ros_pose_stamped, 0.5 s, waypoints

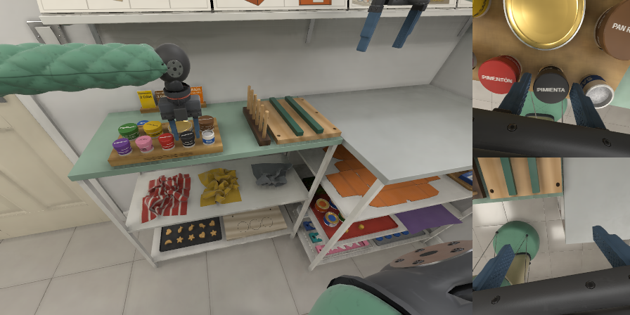R 505 -542 309, 0 0 -100, 0 -100 0, 110. L 644 -45 64, 0 0 -100, -14 -99 0, 55. Base. Camera 138 -32 398, 70 -25 -67, -34 -94 0
right_pose: {position: {x: 0.5050, y: -0.5424, z: 0.3087}, orientation: {x: -1.000, y: 0.000, z: 0.001, w: 0.001}}
right_gripper: {position: 0.1100}
left_pose: {position: {x: 0.6444, y: -0.0454, z: 0.0641}, orientation: {x: -0.998, y: 0.069, z: -0.002, w: 0.000}}
left_gripper: {position: 0.0547}
base: {forward: 0.0000, left: 0.0000, turn_left: 0.000}

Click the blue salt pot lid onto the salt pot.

right_pose: {position: {x: 0.5046, y: -0.5424, z: 0.3087}, orientation: {x: -1.000, y: 0.000, z: 0.001, w: 0.001}}
left_pose: {position: {x: 0.6556, y: -0.0358, z: 0.0975}, orientation: {x: -0.998, y: 0.070, z: -0.001, w: 0.000}}
base: {forward: -0.0001, left: -0.0002, turn_left: 0.000}
